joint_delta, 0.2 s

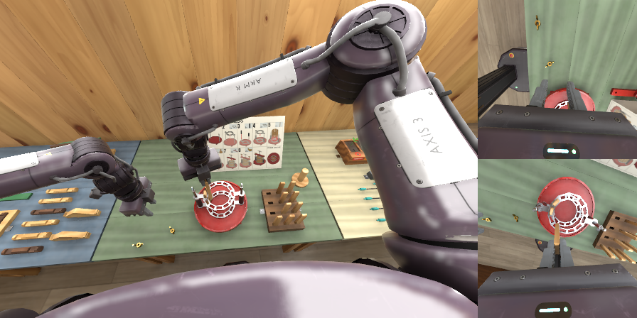R joints 115 -2 -112 94 -65 24 -12, 411 78 311, -1 0 -100, 33 -94 0, 9. L joints 110 66 -127 122 -69 -4 52, 377 286 220, 1 0 -100, 100 -3 1, 34. Torso joints 891. Base. Camera 131 -3 775, 61 -7 -79, -10 -99 0

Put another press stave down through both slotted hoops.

R487464497458505498419491 L497496500499502499502500 T502 B500500500
